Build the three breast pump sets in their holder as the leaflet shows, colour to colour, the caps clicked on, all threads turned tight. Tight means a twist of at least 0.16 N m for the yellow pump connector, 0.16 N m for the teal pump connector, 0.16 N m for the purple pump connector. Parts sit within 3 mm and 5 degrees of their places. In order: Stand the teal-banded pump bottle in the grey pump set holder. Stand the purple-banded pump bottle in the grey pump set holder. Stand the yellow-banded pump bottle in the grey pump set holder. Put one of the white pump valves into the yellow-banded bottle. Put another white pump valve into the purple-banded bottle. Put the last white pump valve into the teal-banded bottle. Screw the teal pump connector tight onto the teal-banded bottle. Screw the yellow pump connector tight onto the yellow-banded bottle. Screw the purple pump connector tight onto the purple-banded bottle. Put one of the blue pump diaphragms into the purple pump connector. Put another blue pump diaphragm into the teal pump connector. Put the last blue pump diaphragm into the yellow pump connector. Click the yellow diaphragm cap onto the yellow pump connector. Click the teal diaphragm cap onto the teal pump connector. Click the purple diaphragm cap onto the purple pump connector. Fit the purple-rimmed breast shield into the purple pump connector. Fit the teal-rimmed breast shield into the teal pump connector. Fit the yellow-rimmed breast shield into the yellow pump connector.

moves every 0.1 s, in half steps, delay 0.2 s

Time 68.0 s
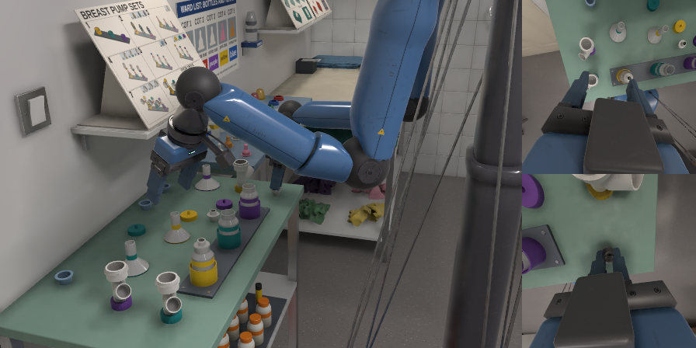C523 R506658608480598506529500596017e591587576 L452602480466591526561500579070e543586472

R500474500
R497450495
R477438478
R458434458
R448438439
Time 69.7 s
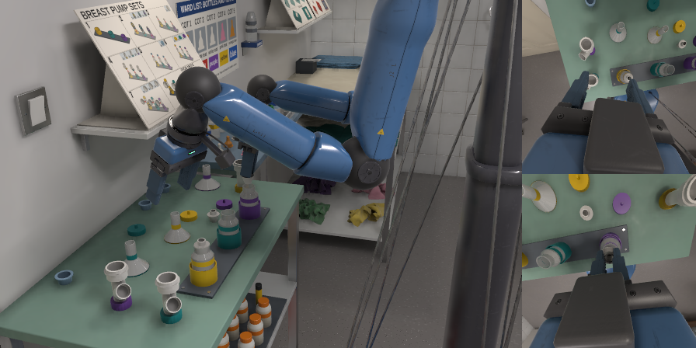C523 R486632573480598506529500596017e577586576 L452602480466591525561500579070e543586472

R502514500
R504530501
R504532501
R502526502
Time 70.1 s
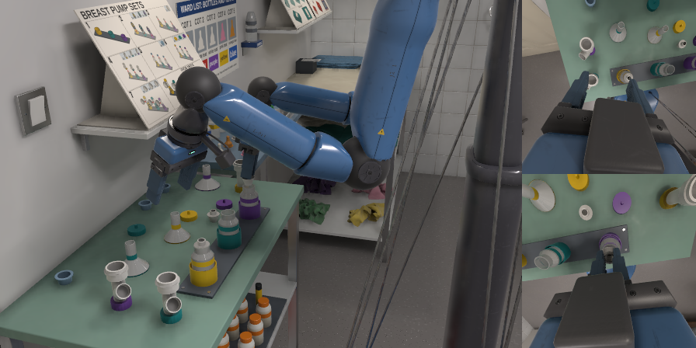C523 R487635573481598506529500596017e577586576 L452602480466591526561500579070e543586472

R502516500
hold
hold
hold
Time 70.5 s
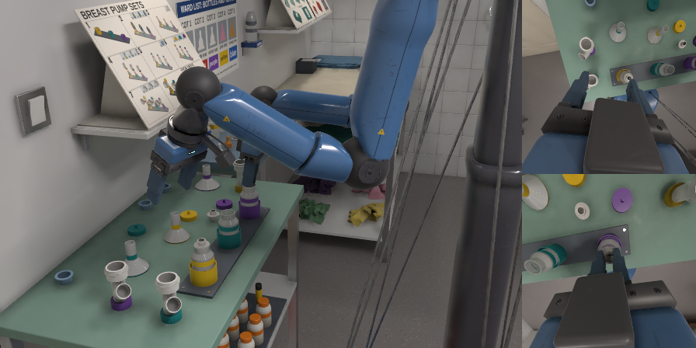C523 R487640573480598506529500596017e578586576 L452602480466591525561500579070e543586472

R500498500500500500523
hold
hold
hold
R500500500
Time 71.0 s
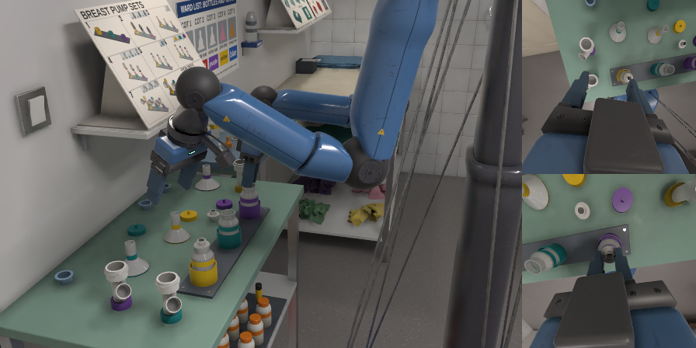C523 R487639573480598506529500596031e578586576 L452602480466591526561500579070e543586472

hold
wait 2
R498482500
R489468498500496500500
R463484491500482500500
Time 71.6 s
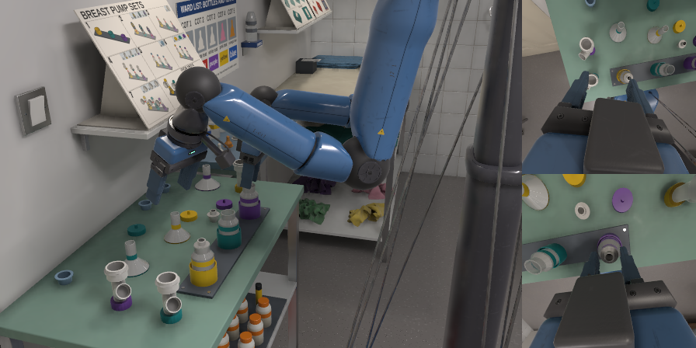C523 R487639573480598506529500596040e578586576 L452602480466591526561500579070e543586472

R435508485500466500500
R422528482500462500500
R425542483500466500500
R435546485500470500500
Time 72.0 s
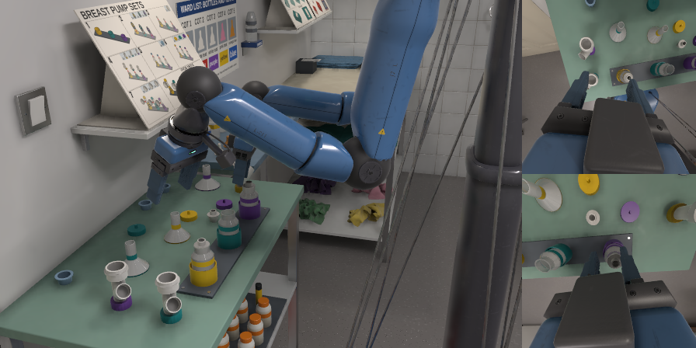C523 R479637572480598503516500599040e570585575 L453602480466591525561500580070e543586472

R450544488498476502500
R470538494498486502500
R489528498
R498514498
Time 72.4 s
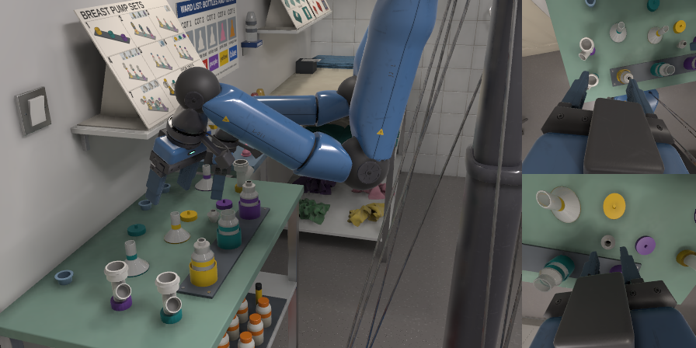C523 R464647569480598498493500600040e556580574 L452602480466591525561500580070e543586472

hold
hold
hold
hold
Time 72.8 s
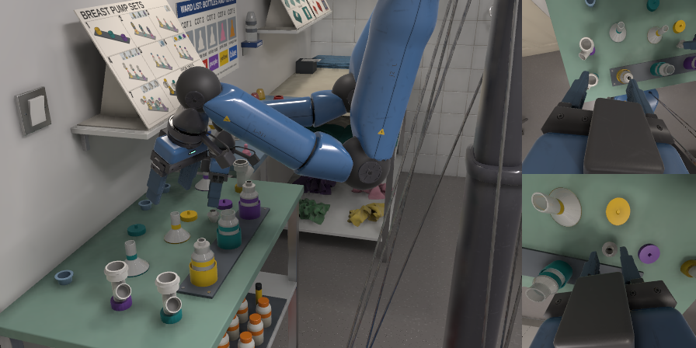C523 R463651568479598498491500600040e554579574 L452602480466591526561500579070e543586472

R500516500
R498532500
R498532500
R498526500500500500472
R498516498
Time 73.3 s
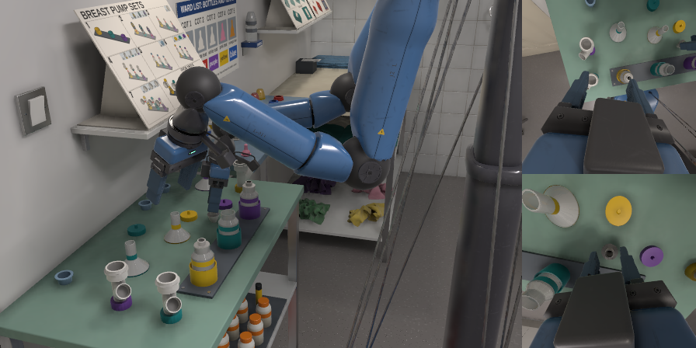C523 R462655568479598498491500600040e552579574 L452602480466591525561500579070e543586472

hold
R500500500
hold
hold
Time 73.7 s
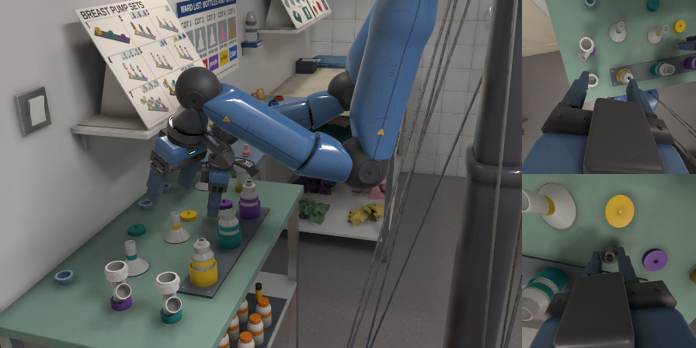C523 R462658568479598498491500600024e551578574 L452602480466591525561500579070e543586472

hold
hold
R502476500
R503452497
R510436481
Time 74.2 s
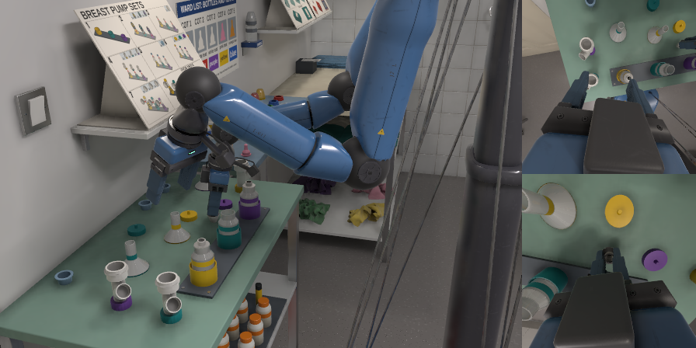C523 R462658568479598498491500600017e551578574 L452602480466591525561500579070e543586472

R520428461
R530432440
R533442425
R534450417
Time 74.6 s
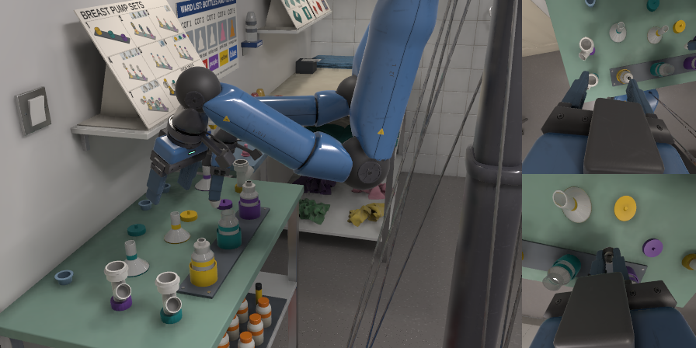C523 R465643562479598498491500600017e556580573 L452602480466591525561500579070e543586472

R533454415
R528462418
R523474426
R514496450
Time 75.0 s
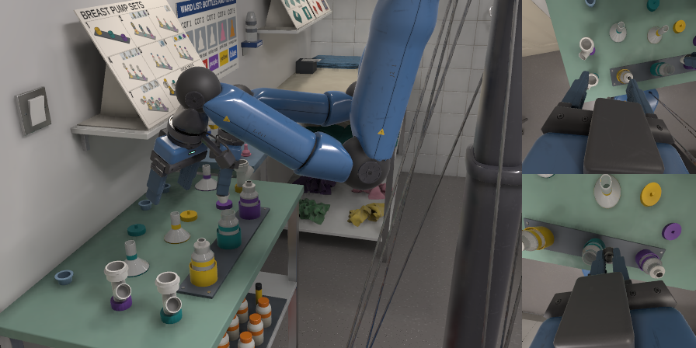C523 R472632544479598498491500600017e561582569 L452602480466591526561500579070e543586472

R508516478
R503516493
hold
hold
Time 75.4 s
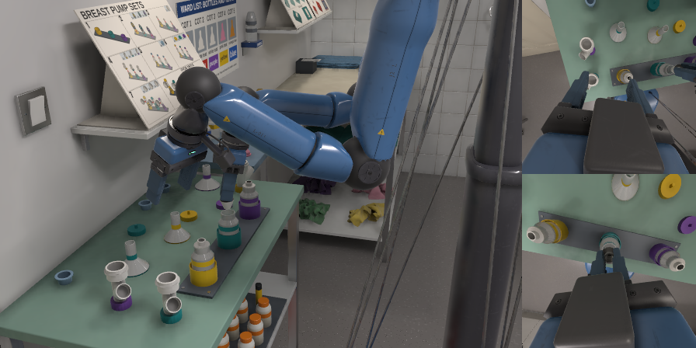C523 R475632535479598498491500600017e561582565 L452602480466591526561500579070e543586472

hold
hold
R502514500
R502530500
R502532500
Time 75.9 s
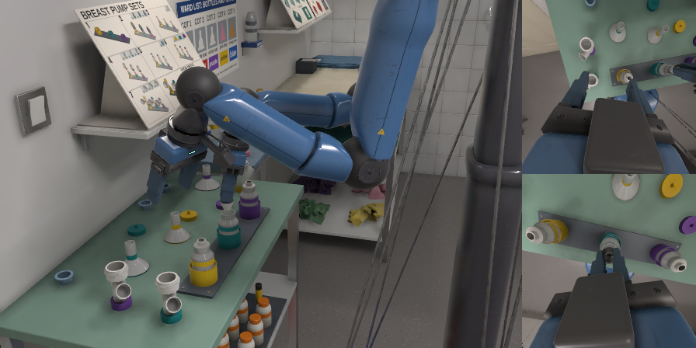C523 R475632535479598498491500600017e561582565 L452602480466591526561500579070e543586472

R502526500
R500514500
R500504500
hold
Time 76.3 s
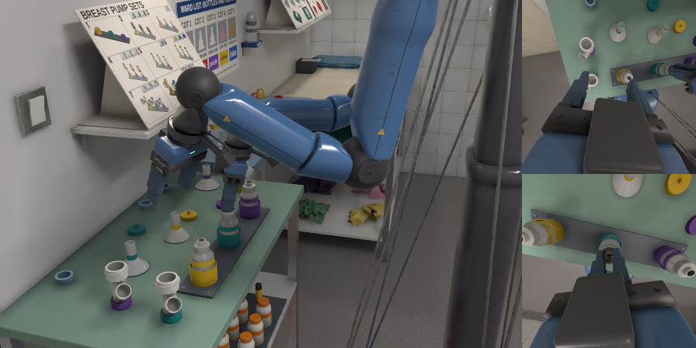C523 R475639535479598498491500600017e562582565 L452602480466591525561500579070e543586472

hold
R500498500500500500523
hold
hold
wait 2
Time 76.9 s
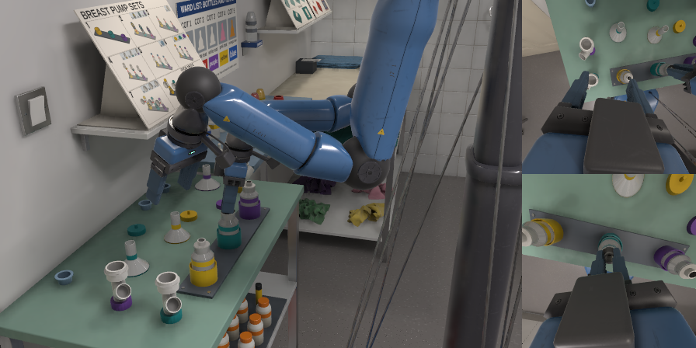C523 R475639535479598498491500600021e561582565 L452602480466591526561500579070e543586472

hold
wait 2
R502478502 L499510496503482493497
R505456503498498502500 L500520490507464484500
R512450510495492513500 L499530486511448477500
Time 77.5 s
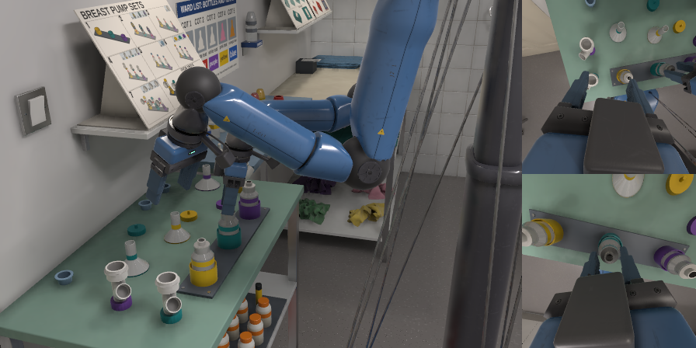C523 R475639535479598498491500600040e561582565 L452602480466591526561500579070e543586472

R520454516489486527532 L499536484513434473500
R520466518486480538500 L499538484511428473500
R518480517483476546500 L498540482509426474500
R517498511482474549500 L500542482507424474500
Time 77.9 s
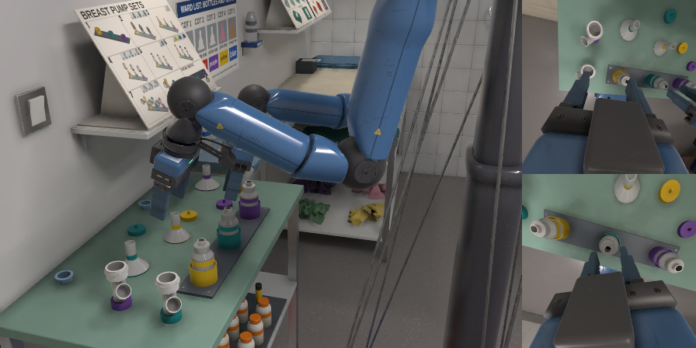C523 R477629536469595492485503599040e570584569 L452609477473594521525486596067e541585472

R514512507481474547500 L498542482505424474500
R509526504481474547500 L496542480503424477500
R508536500481474547500 L498542480500424480500
R507538503484480540500 L498536482499436484500
